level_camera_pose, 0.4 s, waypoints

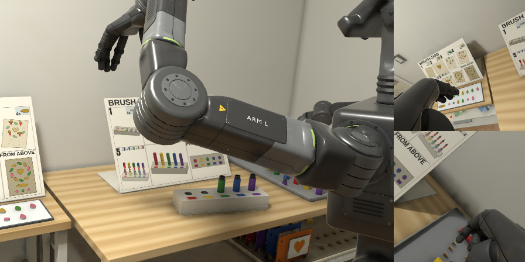R 321 454 1589, -22 96 16, -77 -27 58, 19, tips 15 23 124, 15 71 126, 7 43 74, -10 40 66, -21 39 59. L -132 125 977, 0 100 0, 81 0 -58, 96, tips 15 12 123, 21 -106 124, 4 -106 125, -13 -107 122, -28 -104 102. Base. Camera 543, 2 25 97, 100 -8 0
R580613647478596516423473558019t500500500i500500500m500500500r500500500l500500500 L467531494500600500581500442096t500500500i500500500m500500500r500500500l500500500 B500500500

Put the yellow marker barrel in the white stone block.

R586618653466593484438490578019i500500499
